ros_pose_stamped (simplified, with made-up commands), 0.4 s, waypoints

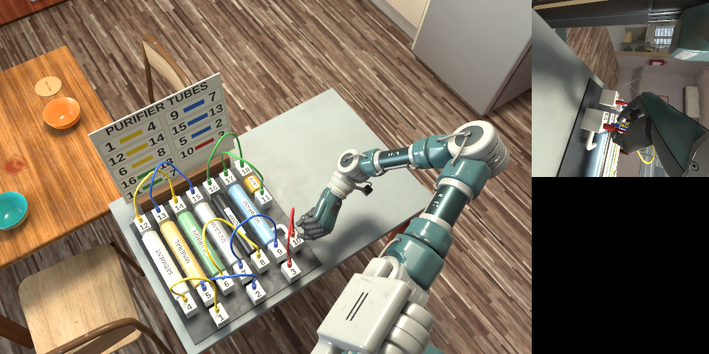R 319 -319 892, 64 42 -64, -53 85 3, 8, tips 15 32 124, 15 65 125, 7 45 64, -10 42 57, -21 40 52. Base. Camera 131 190 2092, 25 -43 -87, -87 -49 -1
pose: {position: {x: 0.3186, y: -0.3186, z: 0.8919}, orientation: {x: -0.244, y: 0.871, z: 0.130, w: 0.406}}
gripper: {position: 0.0084}
thumb: {thumb_x: 0.0152, thumb_y: 0.0317, thumb_z: 0.1237}
index: {index_x: 0.0150, index_y: 0.0650, index_z: 0.1254}
middle: {middle_x: 0.0068, middle_y: 0.0452, middle_z: 0.0636}
ring: {ring_x: -0.0099, ring_y: 0.0422, ring_z: 0.0567}
little: {little_x: -0.0214, little_y: 0.0402, little_z: 0.0516}
base: {forward: 0.0000, left: 0.0000, turn_left: 0.000}

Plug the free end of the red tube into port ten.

pose: {position: {x: 0.2916, y: -0.3373, z: 0.9784}, orientation: {x: -0.251, y: 0.867, z: 0.138, w: 0.407}}
gripper: {position: 0.0119}
thumb: {thumb_x: 0.0152, thumb_y: 0.0286, thumb_z: 0.1241}
index: {index_x: 0.0151, index_y: 0.0657, index_z: 0.1255}
middle: {middle_x: 0.0058, middle_y: 0.0442, middle_z: 0.0718}
ring: {ring_x: -0.0098, ring_y: 0.0402, ring_z: 0.0655}
little: {little_x: -0.0218, little_y: 0.0403, little_z: 0.0577}
base: {forward: 0.0001, left: 0.0001, turn_left: 0.000}
